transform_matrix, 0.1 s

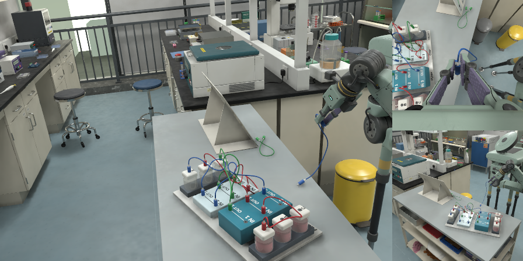R 499 71 287, 18 -57 -80, -96 -27 -2, 11. Base. Camera 1002 1070 750, -9 -91 -41, -99 14 -8
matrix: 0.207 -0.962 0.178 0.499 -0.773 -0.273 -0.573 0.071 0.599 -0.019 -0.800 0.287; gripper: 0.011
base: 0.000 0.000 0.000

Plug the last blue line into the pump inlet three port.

gripper: 0.009
